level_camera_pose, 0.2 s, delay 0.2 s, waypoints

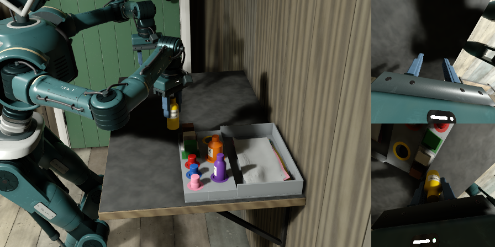R -61 635 1183, -1 100 -1, -66 -2 -75, 37. L -151 602 1474, 0 100 0, -99 0 -15, 49. Base. Camera 1608, -2 50 87, 100 3 0
R485659546499600499434498425037 L462651619500600500401500485049 B500500500

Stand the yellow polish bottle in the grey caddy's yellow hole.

R502658547500600499435499424033 L462651619502600500401502485049
